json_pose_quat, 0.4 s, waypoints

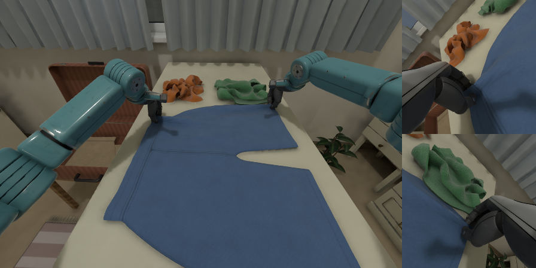R 805 -340 793, 2 0 -100, 99 -13 1, 2, tips 17 45 118, 21 60 122, 4 64 122. L 756 109 792, -2 0 -100, -99 12 2, 5, tips 16 -43 119, 21 -60 122, 5 -64 123. Base. Head -5 41. Camera 258 -7 1148, 75 -7 -65, -9 -100 0
{"right": {"position": [0.805, -0.340, 0.793], "rotation": [0.004, 0.752, 0.659, 0.006], "gripper": 0.002, "thumb": [0.017, 0.045, 0.118], "index": [0.021, 0.060, 0.122], "middle": [0.004, 0.064, 0.122]}, "left": {"position": [0.756, 0.109, 0.792], "rotation": [0.007, 0.662, -0.749, -0.007], "gripper": 0.005, "thumb": [0.016, -0.043, 0.119], "index": [0.021, -0.060, 0.122], "middle": [0.005, -0.064, 0.123]}, "base": [0.000, 0.000, 0.000], "head": [-0.088, 0.714]}

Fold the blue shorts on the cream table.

{"right": {"position": [0.805, -0.341, 0.788], "rotation": [0.004, 0.752, 0.659, 0.005], "thumb": [0.016, 0.042, 0.122], "index": [0.021, 0.058, 0.123], "middle": [0.004, 0.061, 0.124]}, "left": {"position": [0.756, 0.110, 0.788], "rotation": [0.006, 0.662, -0.749, -0.007], "gripper": 0.003, "thumb": [0.016, -0.040, 0.122], "index": [0.020, -0.059, 0.123], "middle": [0.004, -0.061, 0.124]}}
